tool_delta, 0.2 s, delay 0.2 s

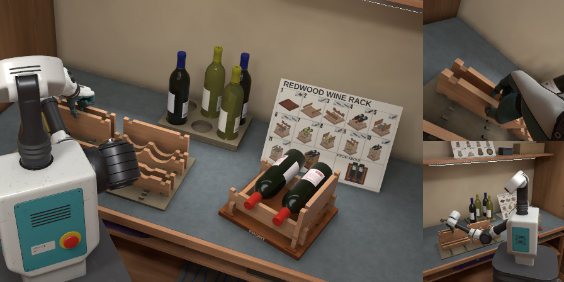R -348 1149 1606, 1 100 5, 32 -5 94, 11, tips 15 29 125, 15 65 126, 6 43 74, -10 40 66, -21 39 60. Base. Camera 1262, 6 61 79, 100 -10 0

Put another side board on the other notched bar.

R500500504500500500501t500500500i500499500m500500500r500500500l500500499 B500500500
